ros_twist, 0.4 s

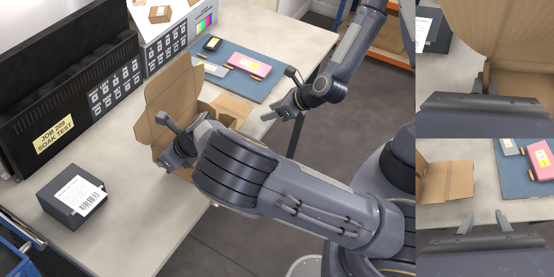R 472 -193 41, 67 0 -74, 0 -100 0, 49. L 601 166 80, 59 1 -81, 1 -100 0, 9. Base. Camera 167 661 875, 35 -58 -74, -84 -55 3

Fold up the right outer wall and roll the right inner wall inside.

right_twist: {linear: {x: 0.084, y: 0.004, z: 0.001}, angular: {x: 0.00, y: 0.00, z: 0.00}}
right_gripper: {position: 0.049}
left_twist: {linear: {x: 0.000, y: 0.000, z: 0.000}, angular: {x: 0.00, y: 0.00, z: 0.00}}
left_gripper: {position: 0.000}
cmd_vel: {linear: {x: 0.000, y: 0.000}, angular: {z: 0.000}}
